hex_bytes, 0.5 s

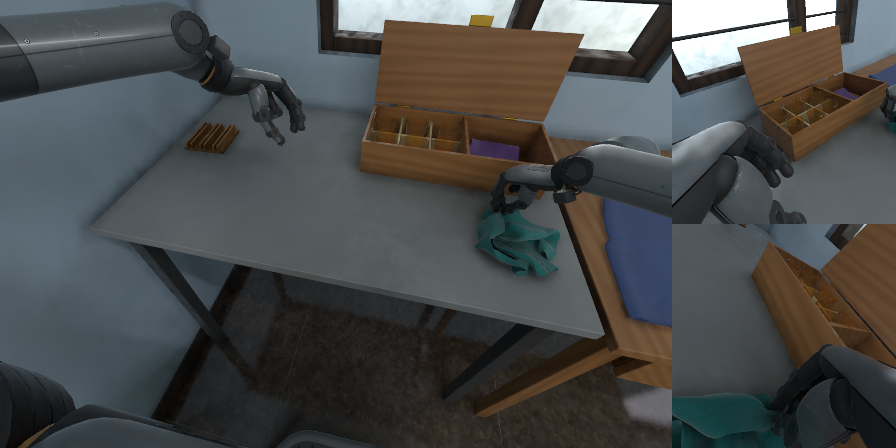R 374 474 463, -1 100 1, -46 -1 89, 0, tips 17 42 121, 24 58 125, 6 55 123, -14 43 56. L -91 306 504, 41 88 -25, -51 0 -86, 36, tips 17 -21 123, 26 -73 125, 6 -73 125, -13 -41 66. Base. Head 12 49. Camera 509, 0 75 66, 100 0 0

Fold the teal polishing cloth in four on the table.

87B79757E78C80C854FEA8008008008008008008008008008008008008008008008008008009F5800800800800800800800800800800800800800800800800800
